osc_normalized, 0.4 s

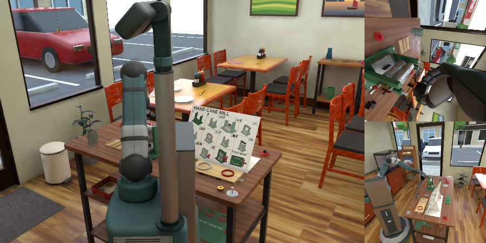R 75 -676 273, -52 -62 -59, 77 -64 0, 21, tips 15 28 124, 25 63 126, 7 64 125. Base. Camera -109 1013 878, 0 -93 -36, -100 0 -2

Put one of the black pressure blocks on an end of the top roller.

[0.037, -0.047, -0.007, 0.000, 0.000, 0.014, 0.88, 0.007, 0.001, -0.001, 0.000, 0.000, 0.000, 0.000, 0.000, 0.000, 0.001, 0.000, 0.002]
